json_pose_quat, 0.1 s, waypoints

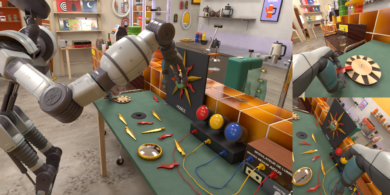R 812 -414 406, 7 -14 -99, 69 73 -5, 119, tips 21 -14 152, 30 130 154, 6 130 155. L 506 370 20, 42 8 -90, 4 -100 -7, 10, tips 25 -36 133, 26 -77 136, 9 -56 80. Base. Camera 572 -1304 707, 12 92 -38, 99 -12 2
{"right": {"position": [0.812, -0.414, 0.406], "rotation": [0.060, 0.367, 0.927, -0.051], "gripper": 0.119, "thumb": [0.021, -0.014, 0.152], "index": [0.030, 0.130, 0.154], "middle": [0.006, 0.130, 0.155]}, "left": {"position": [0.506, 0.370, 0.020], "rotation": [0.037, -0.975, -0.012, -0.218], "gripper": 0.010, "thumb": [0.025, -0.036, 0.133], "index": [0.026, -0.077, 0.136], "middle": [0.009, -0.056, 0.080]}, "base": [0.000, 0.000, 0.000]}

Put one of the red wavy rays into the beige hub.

{"right": {"position": [0.811, -0.414, 0.405], "rotation": [0.057, 0.370, 0.926, -0.049]}, "left": {"position": [0.506, 0.368, 0.018], "rotation": [0.051, -0.972, -0.027, -0.227], "gripper": 0.000, "thumb": [0.026, -0.040, 0.132], "index": [0.027, -0.073, 0.134], "middle": [0.009, -0.056, 0.081]}}
